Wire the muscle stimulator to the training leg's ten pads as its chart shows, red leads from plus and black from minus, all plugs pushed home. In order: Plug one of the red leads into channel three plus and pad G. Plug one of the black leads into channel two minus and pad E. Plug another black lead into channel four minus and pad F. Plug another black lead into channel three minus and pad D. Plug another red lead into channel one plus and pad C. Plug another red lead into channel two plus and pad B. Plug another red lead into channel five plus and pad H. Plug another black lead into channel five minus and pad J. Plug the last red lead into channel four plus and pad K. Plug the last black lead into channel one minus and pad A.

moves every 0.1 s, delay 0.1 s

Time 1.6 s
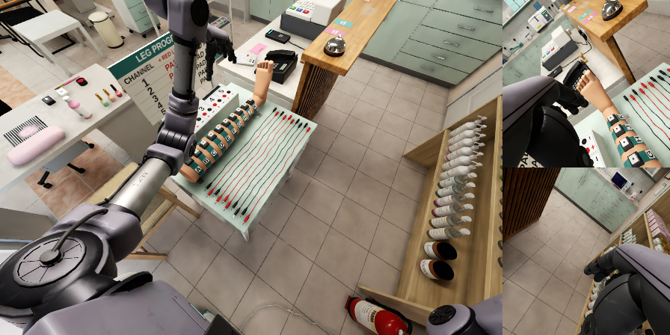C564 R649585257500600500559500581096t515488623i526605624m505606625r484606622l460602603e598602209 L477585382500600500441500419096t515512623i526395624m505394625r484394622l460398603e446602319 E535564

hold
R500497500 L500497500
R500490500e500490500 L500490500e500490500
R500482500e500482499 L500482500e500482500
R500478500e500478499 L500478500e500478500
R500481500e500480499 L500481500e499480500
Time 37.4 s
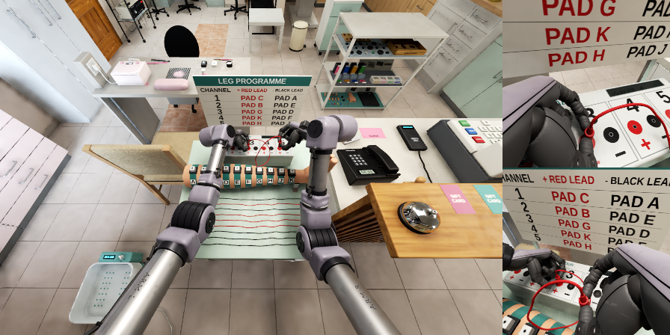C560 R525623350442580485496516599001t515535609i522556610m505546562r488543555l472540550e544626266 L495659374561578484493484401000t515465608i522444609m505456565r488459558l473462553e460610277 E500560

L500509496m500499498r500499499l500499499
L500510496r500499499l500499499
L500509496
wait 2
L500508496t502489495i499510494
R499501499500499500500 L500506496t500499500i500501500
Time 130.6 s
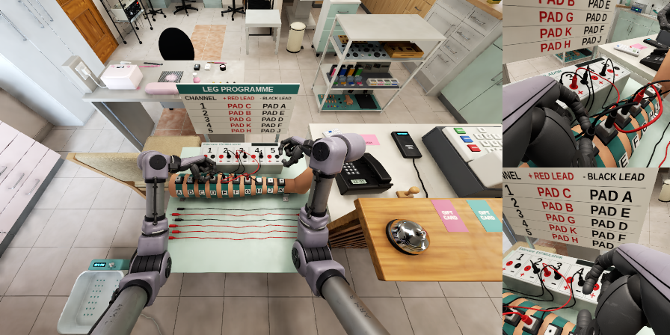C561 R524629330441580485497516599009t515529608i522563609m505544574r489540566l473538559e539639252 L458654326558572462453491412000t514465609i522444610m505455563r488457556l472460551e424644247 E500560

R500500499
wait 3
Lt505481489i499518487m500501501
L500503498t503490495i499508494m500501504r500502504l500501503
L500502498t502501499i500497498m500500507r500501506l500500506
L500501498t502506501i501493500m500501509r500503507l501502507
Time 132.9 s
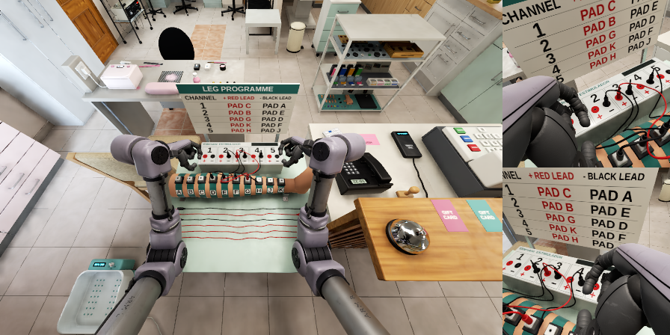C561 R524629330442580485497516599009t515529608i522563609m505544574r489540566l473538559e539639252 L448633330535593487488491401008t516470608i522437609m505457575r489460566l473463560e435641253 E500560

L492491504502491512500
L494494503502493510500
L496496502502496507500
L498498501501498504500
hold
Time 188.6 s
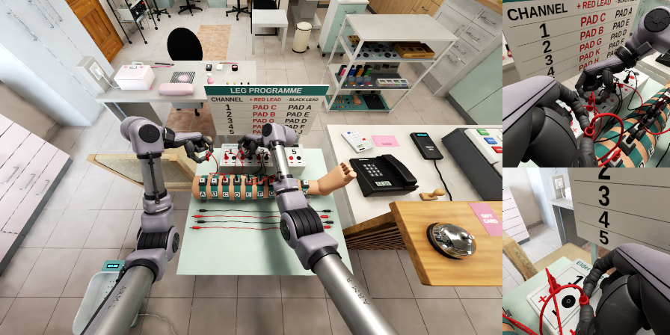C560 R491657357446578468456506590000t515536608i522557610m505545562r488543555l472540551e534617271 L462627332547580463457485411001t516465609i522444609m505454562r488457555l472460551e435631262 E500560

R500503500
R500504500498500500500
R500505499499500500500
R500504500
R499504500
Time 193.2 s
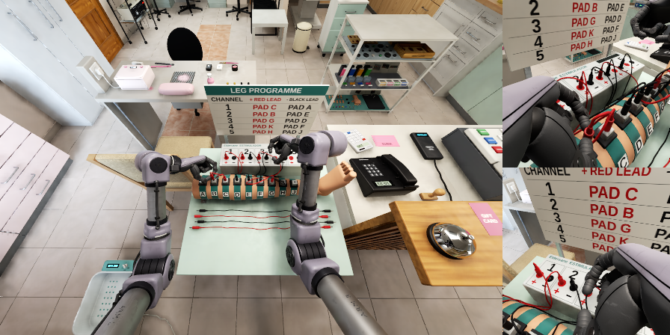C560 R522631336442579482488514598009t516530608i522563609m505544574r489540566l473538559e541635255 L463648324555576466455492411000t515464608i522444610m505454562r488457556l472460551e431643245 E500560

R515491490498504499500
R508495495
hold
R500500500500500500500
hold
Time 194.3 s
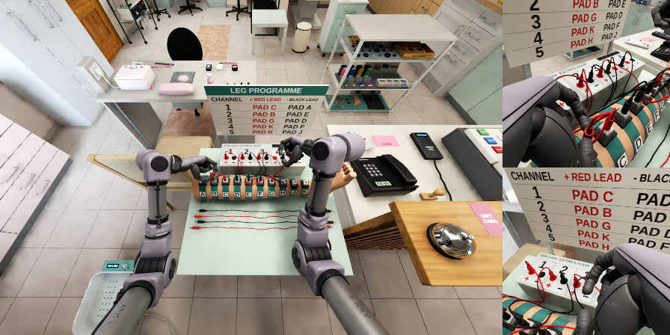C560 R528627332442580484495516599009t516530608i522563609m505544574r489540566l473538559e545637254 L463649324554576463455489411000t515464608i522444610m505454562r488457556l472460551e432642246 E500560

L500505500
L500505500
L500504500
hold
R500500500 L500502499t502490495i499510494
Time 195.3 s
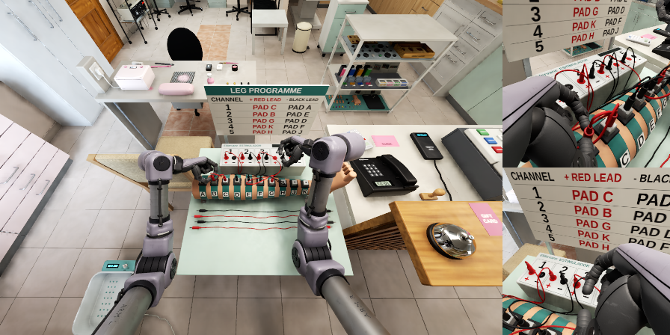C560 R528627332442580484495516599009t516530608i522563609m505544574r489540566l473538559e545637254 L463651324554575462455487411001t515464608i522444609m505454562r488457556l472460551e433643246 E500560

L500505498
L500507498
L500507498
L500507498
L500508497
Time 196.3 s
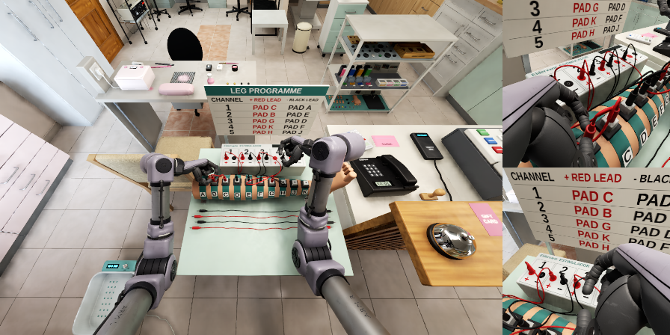C560 R528627332442580484495516599009t516530608i522563609m505544574r489540566l473538559e545637254 L463654324554575463455488411000t515464608i522444609m505454562r488457556l472460551e433643244 E500560

hold
L501506497
L501507497
L501508496
hold
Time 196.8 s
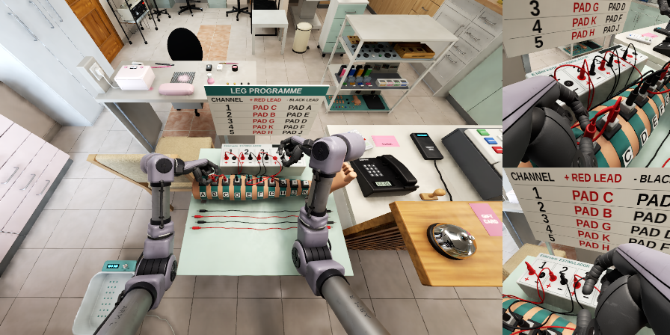C560 R528627332442580484495516599009t516530608i522563609m505544574r489540566l473538559e545637254 L463655324554575463455488411001t515464608i522444609m505454562r488457556l472460551e433643244 E500560

L500508496
hold
hold
L501507496
hold
L501508496
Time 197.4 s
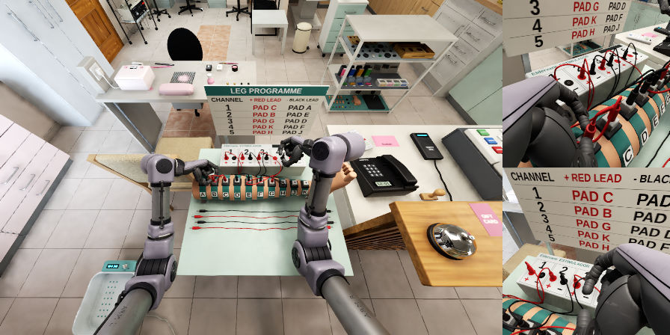C560 R528627332442580484495516599009t516530608i522563609m505544574r489540566l473538559e545637254 L463655324554575463455488411000t515464608i522444609m505454562r488457556l472460551e433644244 E500560

hold
hold
L500508496
L500509496
hold
hold
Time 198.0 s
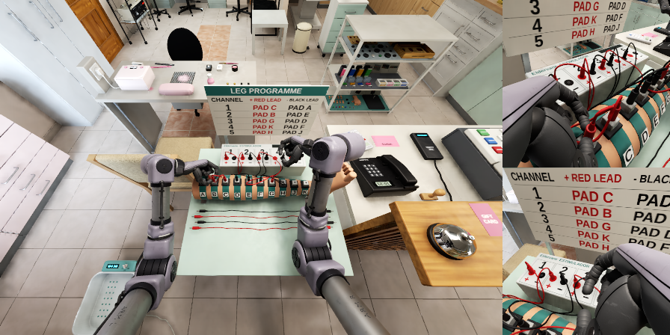C560 R528627332442580484495516599009t516530608i522563609m505544574r489540566l473538559e545637254 L463655324554575463455488411001t516464608i522443609m505454562r488457556l472460551e433644244 E500560

hold
hold
hold
hold
hold
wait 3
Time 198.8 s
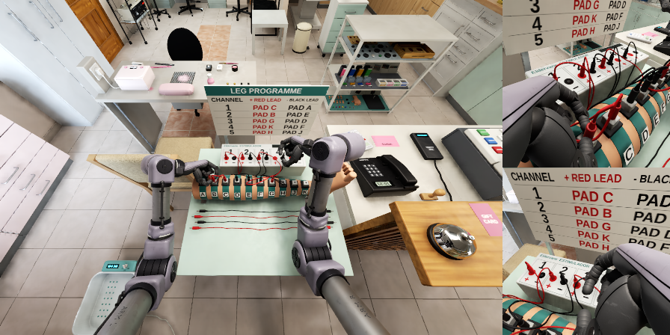C560 R528627332442580484495516599009t516530608i522563609m505544574r489540566l473538559e545637254 L463656324554575463455488411000t515464608i522444609m505454562r488457556l472460551e433644244 E500560

hold
Lt503484492i499515490
L500504497t501494497i499506497
L500503497t500501500i500501500
L500502497i500499500
L501501497t500502500
L501499498i500499500
L500494499t500503500i500498500
L499488499t500504500i500496500
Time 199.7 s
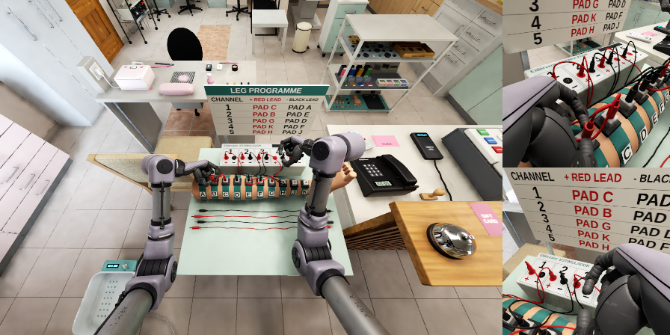C560 R528627332442580484495516599009t516530608i522563609m505544574r489540566l473538559e545637254 L463656323554575462455487411003t515466608i522442609m505454562r488457556l472460551e433644244 E500560

L499479500t500503500
L498472501501498501500
L494470504502494506500i500499500m500501503r500501502l500501502
L489472506503491510500m500502507r500502506l501502505
L488476507504489512500t500501500m500502507r500503507l501502506
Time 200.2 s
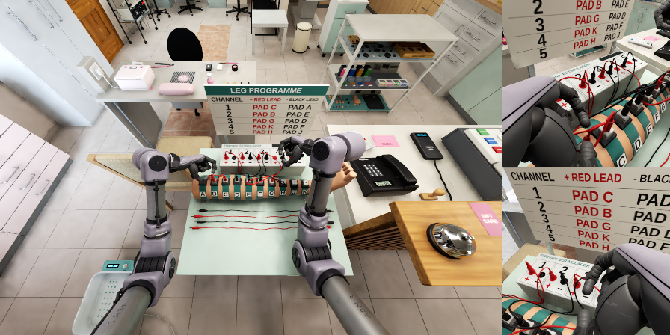C560 R528627332442580484495516599009t516530608i522563609m505544574r489540566l473538559e545637254 L462646323553577464458487410008t515469608i522438609m505454562r488457556l472460551e432642247 E500560

L486480507505488513500m500501507r500502506l500501505
L487484507505488513500m500500505r500501504l500500504
L487484508504488513500m500500504r500500503
L487484508504488513500
L487485508504488514500
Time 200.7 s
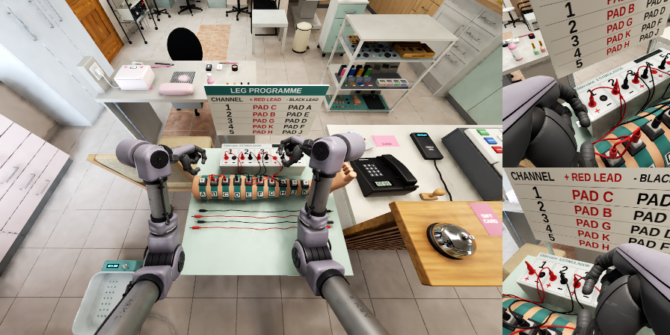C560 R528627332442580484495516599009t516530608i522563609m505544574r489540566l473538559e545637254 L454634328539590482483488402008t515470608i522437609m505457573r489460565l473462559e440640251 E500560

L489487506504490513500
L491488505503492510500
L493492504502493508500
L495494503502495506500
hold
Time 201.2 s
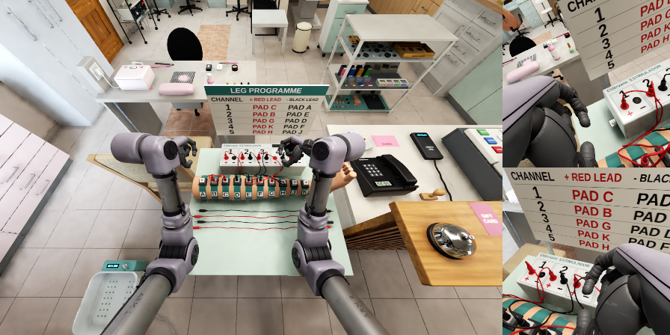C560 R528627332442580484495516599009t516530608i522563609m505544574r489540566l473538559e545637254 L448628332523597494502493400008t515470608i522437609m505457574r489460566l473462559e450637256 E500560

L499499501
hold
hold
B499500500
B494499500
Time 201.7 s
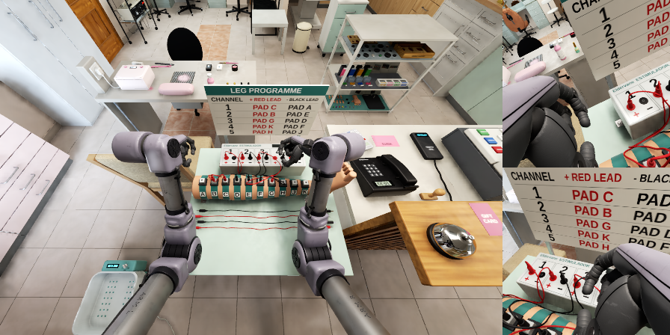C560 R528627332442580484495516599009t516530608i522563609m505544574r489540566l473538559e545637254 L448627332521598495504494400008t515470608i522437609m505457574r489460566l473462559e452636256 E500560

B484498500
B471496500
B460494500
B451493500
B442492500
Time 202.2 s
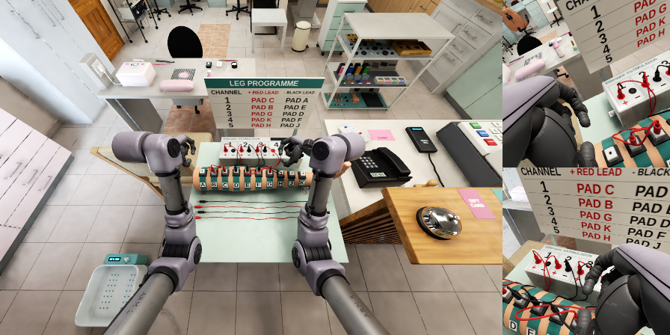C560 R527628331442580484495516599009t516530608i522563609m505544574r489540566l473538559e543637255 L446627331521598495504494400008t515470608i522437609m505457574r489460566l473462559e450637258 E500560

B438492499
B434491499
B434491500
B436491500
B438491500
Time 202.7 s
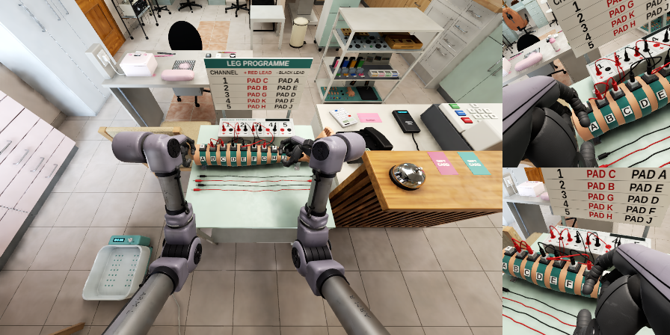C559 R527626330442580484495516599009t516530608i522563609m505544574r489540566l473538559e543635256 L446625331521598495504494400008t515470608i522437609m505457574r489460566l473462559e450635258 E500560

B444492500
B452493500
B463495500
B473496500
B485498500
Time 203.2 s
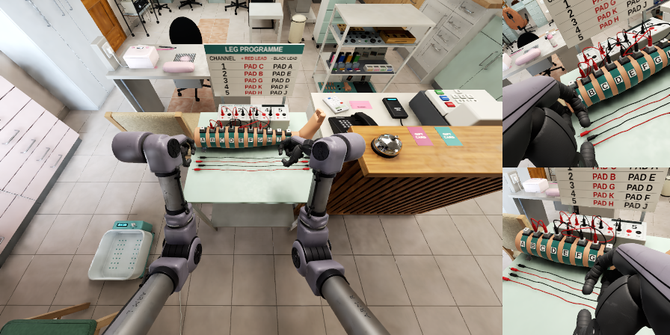C560 R529625333442580484495516599009t516530608i522563609m505544574r489540566l473538559e545634256 L448624334521598495504494400008t515470608i522437609m505457574r489460566l473462559e452633258 E500560

hold
hold
hold
hold
hold
R506504503501501496500 L498505503500499502500
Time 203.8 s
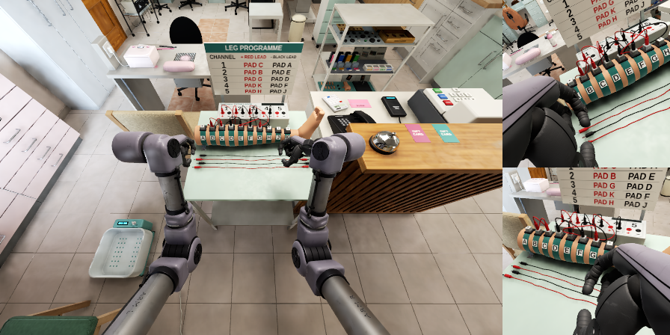C560 R522626330442580484495516599009t516530608i522563609m505544574r489540566l473538559e538636253 L441626331521598495504494400008t515470608i522437609m505457574r489460566l473462559e445635255 E500560

R512510507501502492500 L496510507501498504500
R518515510501503488500 L495516510501497506500
R522518512502504485500 L494519512501497508500
R525520513503505483500 L493522514501496509500
R527522514503505481500 L492523515501496510500
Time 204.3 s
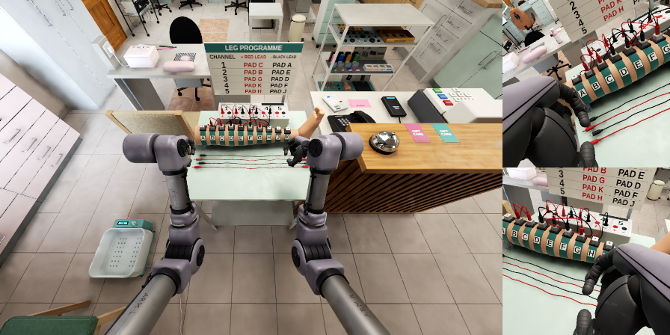C560 R528631333452587487501515599009t516530608i522563609m505544574r489540566l473538559e538635253 L439631334515599496507495400008t515470608i522437609m505457574r489460566l473462559e447636254 E500560

R527523514503505480500 L492523515501495510500
R526523515503505480500 L492523515502495510500
R526523515503506481500 L492524515502496510500
R526524515503506481500 L492524515501496511500
R526525514503505480500 L492525515501496511500
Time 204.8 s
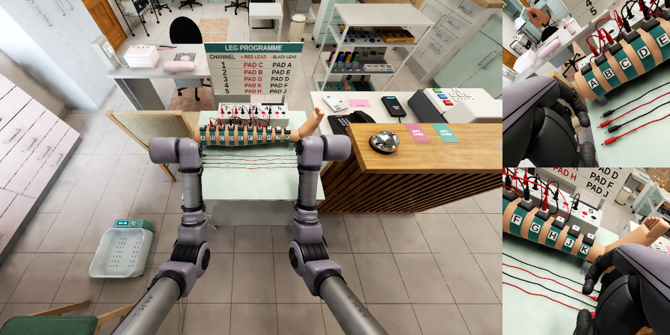C560 R545644342485599495515507599009t516530608i522563609m505544574r489540566l473538559e536635253 L434644343496600499516499401008t515470608i522437609m505457574r489460566l473462559e451637252 E500560

R524525514503504480500 L492525514502496511500
R523527514503504480500 L492527513502496512500
R523530514503504480500 L493530513502497513500
R520532512502503480500 L493532512502498514500
R517535511502502480500 L492535511501498515500
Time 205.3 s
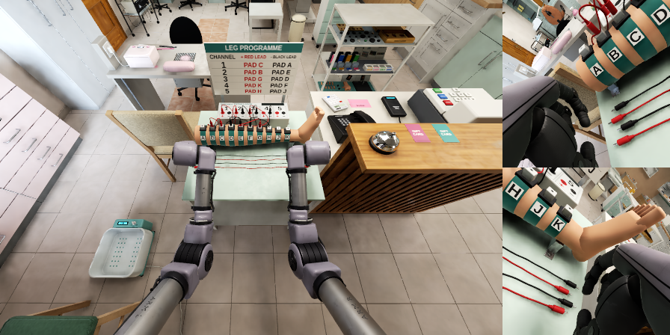C560 R558656349517599499523497597009t516530608i522563609m505544574r489540566l473538559e535636251 L430656350478597500522505403008t515470608i522437609m505457574r489460566l473462559e454637251 E500560

R510534508502501482500 L494533508501498515500
R505530505501500485500 L496528506501499513500
R503523503501499490500 L497522503501500510500
R502516502501499493500 L497515502501501507500
R501508501 L499508501500501504500
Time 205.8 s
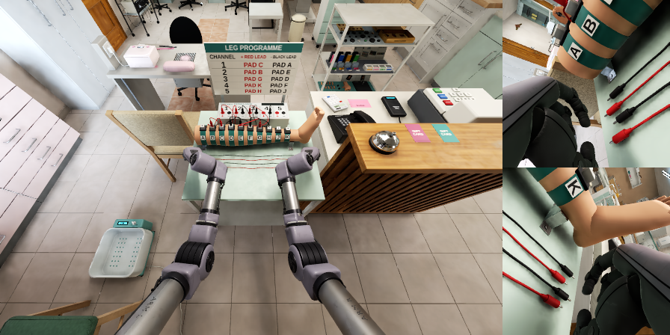C560 R566672353546589499523489597009t516530608i522563609m505544574r489540566l473538559e535637250 L426672355454589500523511403008t515470608i522437609m505457574r489460566l473462559e454637251 E500560

R500503500500500499500
hold
R500500500
R500500500500500499500
R500502501500500497500 L500502500500499503500
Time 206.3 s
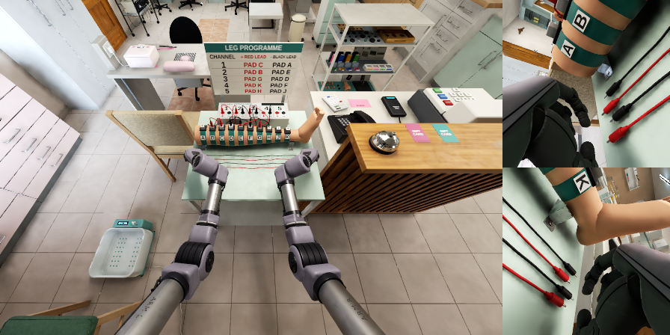C560 R567675354550587500522487597009t516530608i522563609m505544574r489540566l473538559e536637250 L425675355450587500521513403008t515470608i522437609m505457574r489460566l473462559e454637251 E500560

R499504502500499494500 L500505501500499507500
R499507502500499490500 L501507502500500510500
R499509503501499487500 L501509502500500512500
R499510503501498486500 L501511502501499514500
R499511503501498485500 L501511502501499515500
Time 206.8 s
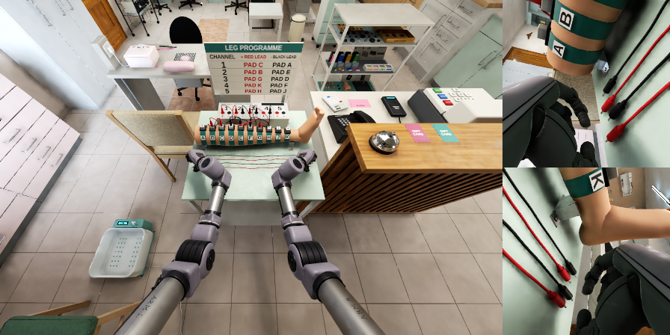C560 R567678355564577501518483597009t516530608i522563609m505544574r489540566l473538559e535637251 L425678356437577500520516403008t515470608i522437609m505457574r489460566l473462559e455636252 E500560

R499510503501498486500 L501509502500500513500
R499509503500498488500 L500509502500500512500
R500507503500499491500 L500508501500500509500
R500506502500499493500 L500506501500500507500
R500508500 L500507500500500504500
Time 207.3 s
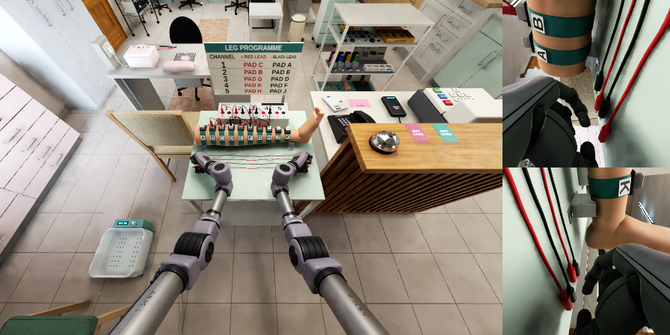C560 R567682356579562503512480597009t516530608i522563609m505544574r489540566l473538559e536634254 L424682357422562500517521404008t515470608i522437609m505457574r489460566l473462559e454632257 E500560

R501510498 L499509499
R501509496 L499509496
R500507494500500500500 L500507495
R500504493 L500505494
R500503493 L500503493
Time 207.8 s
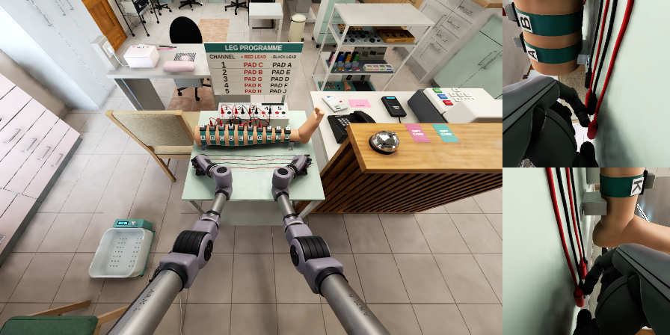C560 R567686355580560504511480597009t516530608i522563609m505544574r489540566l473538559e537634254 L424686355420560500516521404008t515470608i522437609m505457574r489460566l473462559e454632258 E500560

R500503492 L500504492
R500504491 L500505492
R501504494 L500506494
R501504496 L500506495
Li500500501
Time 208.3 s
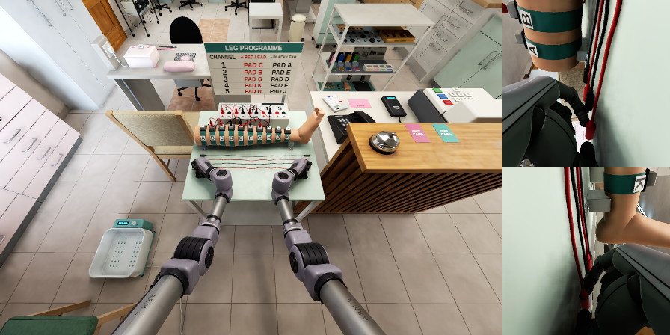C560 R567688351580560504511480597009t515530608i522563609m505544574r489540566l473538559e536637250 L424687353420560500516522404008t515470608i522437609m505457574r489460566l473462559e454635254 E500560

R500501498
hold
Li500498501
L500504499
Lt501500501
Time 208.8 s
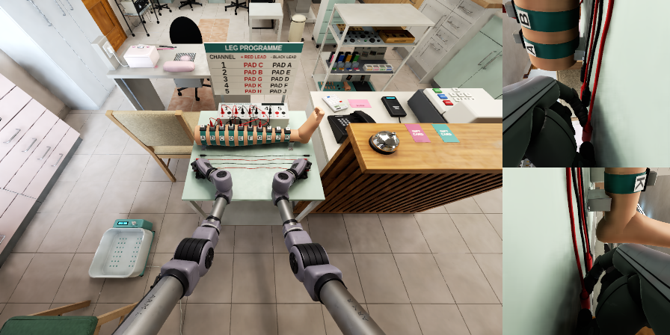C560 R567688351580560504511480597008t515530608i522563609m505544574r489540566l473538559e536638249 L424688352420560500516522404008t514470608i522438610m505457574r489460566l473462559e454635253 E500560

hold
Lt502500501
Ri500499500 Lt502499501i500500501
Rt500503500i499496500 Lt501496500i499504500
Ri499495500 Lt501495500i499505500
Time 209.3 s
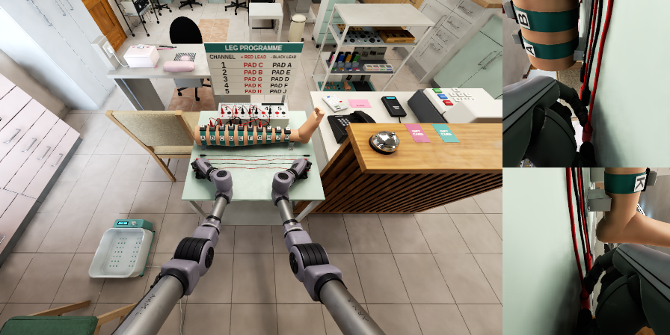C560 R567688351580560504511480597008t515530608i522562609m505544574r489540566l473538559e536638249 L424687352420560500516521404008t514470608i522437610m505457574r489460566l473462559e454635253 E500560

Rt500504500i499495500 Li500505500
Rt500503500i499495500 Li499505500
Rt500503500i499495500 Lt500498500i499505500
Rt501499500i500499500 L500503498t500502500i500501499
Rt501503498i500497497m500500498r500500499l500500499 Lt501498498i500503497m500500499r500500499
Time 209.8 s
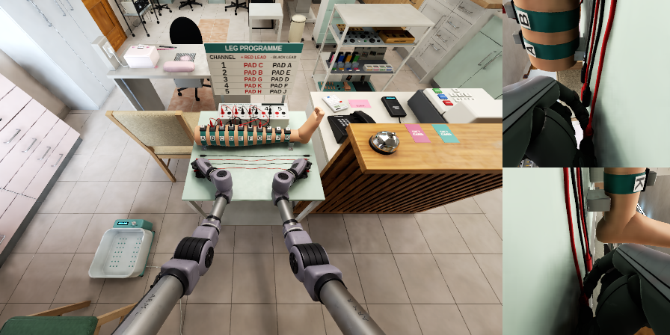C560 R567688351580560504511479597001t515534609i522556610m505544574r489540566l473538559e536638249 L424687352420560500516522404001t515465609i522443610m505457574r489460566l473462559e454635254 E500560

Rt502507496i500494495m500500497r500500497l500500497 Lt501494497i499506496m500500497r500500497l500500497
Rm500500497 Lt501492496i499508496
Rt501503499i500497499m500500497r500500497 Lm500500497r500500497
Rt501502499i500498499m500500497r500500497l500500498 Lt501493497i499508497m500500497r500500497l500500498
R500501500m500500497l500500498 Lm500500497l500500498
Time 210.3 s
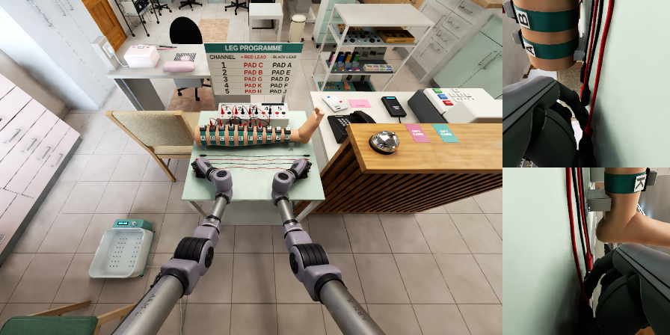C560 R567688351580560504511479597001t515534608i522556609m505544570r489540563l473538556e536638249 L424688352420560500516522404000t515465607i522443609m505457570r489460562l473462556e454635254 E500560

Rt500502499m500500497r500500497l500500498 Lm500500497r500500497l500500498
Rt501504499i500496499m500500497l500501498 Lt502492497i499509496m500500497r500499497l500499498
R500496500500500502500t501505499m500500497r500501497l500501498 L500498499499500498500
R499491502500500504500t501506498i500495498m500500497l500501498 L501493501499501496500m500500497r500499498l500499498
R498484505499500506500t501504499i500497499m500501498r500501498l500501498 L502484505499502494500t502493497i499507496r500499498l500499498
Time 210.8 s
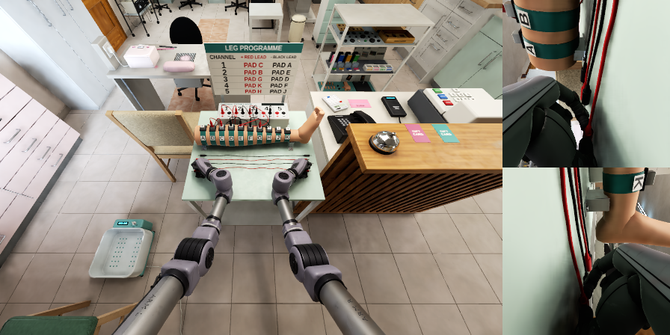C560 R567687351579561504511480597001t515534608i522556609m505544566r489540559l473538553e536638249 L424687352421561499517521404000t515465608i522444609m505457566r488459558l473461553e454635253 E500560

R497477507498499509500r500501499 L504476508499502491500t502495498i500505498m500499498
R496469509498499513500i500496498r500502499 L505470509499502486500t502496498i500504498r500499499l500499499
R494465510498498517500t501505498i500495497l500501500 L506466510498503483500t502495498m500499499
R493461511498498519500i500494497m500500499 L506460511498503482500t501494498i499506497
R493461510498498518500t501507497 L507460510498503482500t501493497i499507496
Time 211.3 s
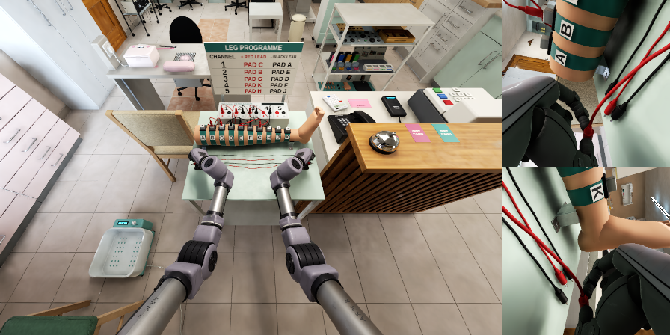C560 R564673355562578504513485598001t515535608i522556609m505545564r488543556l472540551e533637249 L427673356437578501516514402000t515465608i522444610m505455563r488458556l472460551e457636251 E500560

R493460506497498518500t501508496i499493496r500500499 L508460506498503481500t501492497r500499500
R493459503497498519500i499492495l500500499 L508459503498504481500t502491496i500508495
R492458497497498519500t502508496 L508458498497504482500
R492457493497498519500t502509496i499491495 L508457493497503482500
R492456490497498519500 L507456490497503481500
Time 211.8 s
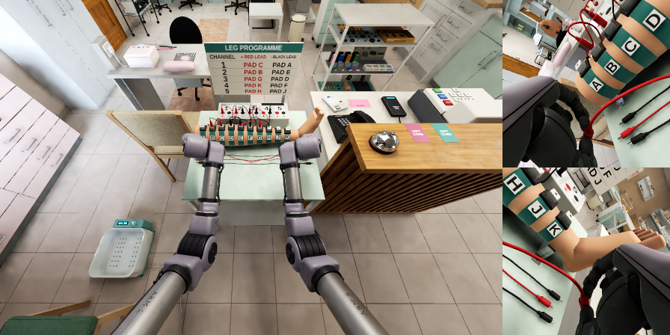C560 R559652357533594502512493599000t514535608i522556610m505545563r488543556l472540551e533632255 L433652358467594501513506401000t515465608i522444610m505455563r488457556l472460551e457632256 E500560

R492454488497498519500 L508455488497503481500
R492455487497498519500 L508455487497503481500
R493456487497498518500 L508456486497503481500
R493456487497498518500 L507456487497503482500
R493460488497499517500 L506460488497502483500
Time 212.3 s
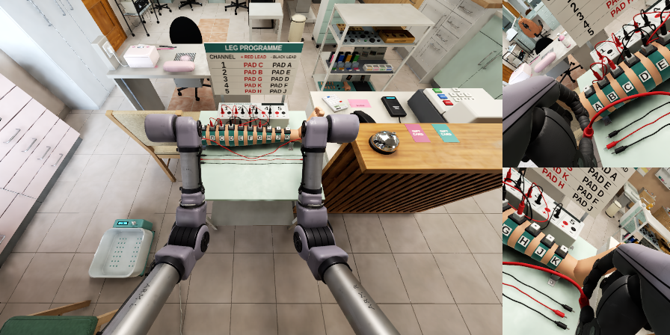C560 R554631351503600500509500600000t514535608i522556610m505545563r488543556l472540551e539627262 L438631351497600499507499400000t515465608i522444610m505455563r488457556l472460551e451627263 E500560

R494466490497499515500 L505466489498502485500
R496474493497499511500 L504474492498501489500
R498485496498500507500 L502485495498500493500
Rt503507497i500493496 L500494499t502493497
R500500499t503504499i500495498 Lt502495498i500505497r500500499
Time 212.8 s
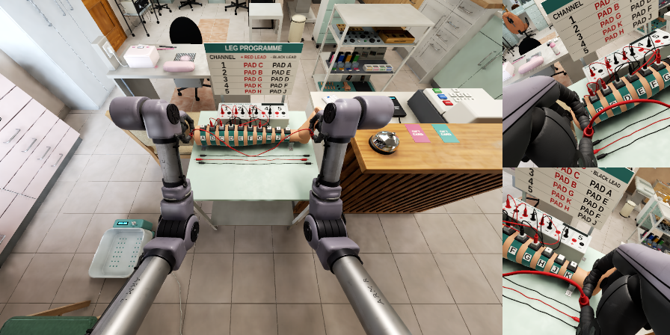C560 R550614346480598496505505600000t514535608i522556610m505545563r488543556l472540551e545622268 L442615346520598495503495400000t515465608i522444610m505455563r488457556l472460551e444622268 E500560

Rr500500501l500500501 Lt501497498i500503498
Rm500500501 Lr500501501
Rt501505498 Lm500500501l500500501
R500500501
L500501501
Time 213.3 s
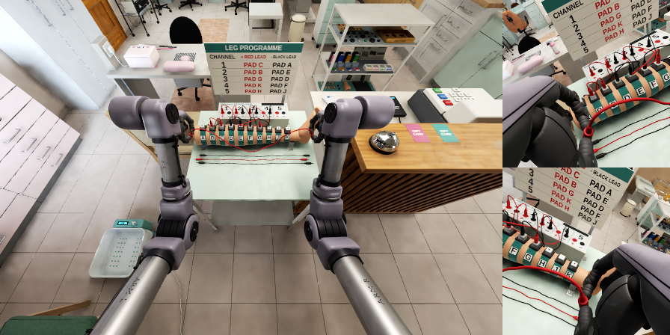C560 R550614346480598496506506600001t515534609i522555610m505545564r488543556l472540551e546622268 L442615346520598495503494400001t515465608i522444609m505455563r488458557l472460552e444622268 E500560

R500501501
L500500501
hold
hold
B502500500
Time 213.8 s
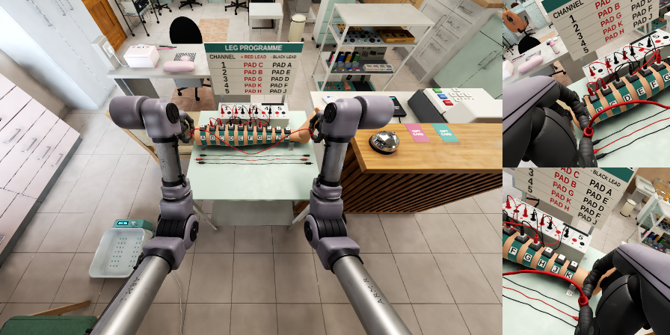C560 R550615346480598496506506600001t515534608i522555610m505545564r488543556l472540551e546622268 L442615347520598495503494400001t515465608i522444609m505455564r488458557l472460552e444622269 E500560

B509501500
B520503500
B532505500
B543506500
B552507500
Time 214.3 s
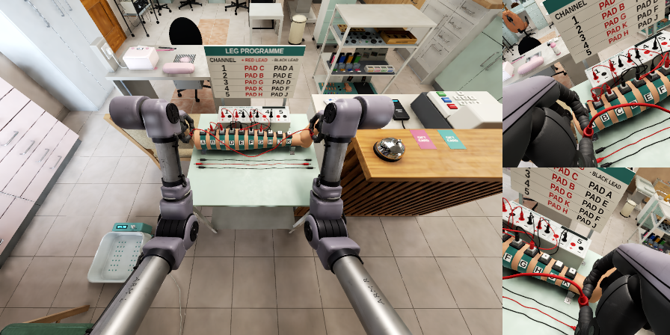C560 R554616351480598495505506600001t515534608i522555610m505545564r488543556l472540551e551623271 L445616351520598495504494400001t515465608i522444609m505455564r488458557l472460552e449623271 E500560

B559508500
B563509500
B567509500
B566509500
B563508500
